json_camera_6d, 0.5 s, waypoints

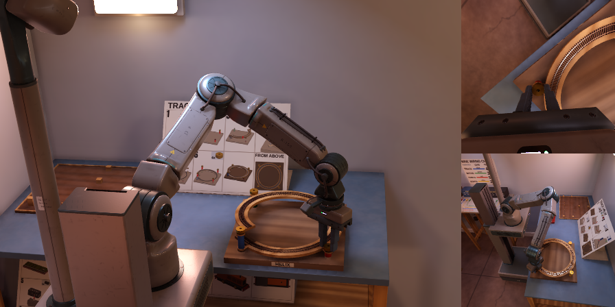R 260 241 1731, 4 90 43, -71 -28 64, 23. Base. Camera 1039, -5 -90 -44
{"arm": {"position": [0.260, 0.241, 1.731], "rotation": [-0.701, 0.333, -0.631, -0.712, -0.281, 0.643], "gripper": 0.023}, "base": [0.000, 0.000, 0.000]}

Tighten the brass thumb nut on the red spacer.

{"arm": {"position": [0.261, 0.241, 1.731], "rotation": [-0.546, 0.380, -0.746, -0.837, -0.208, 0.506], "gripper": 0.038}, "base": [0.000, 0.000, 0.000]}
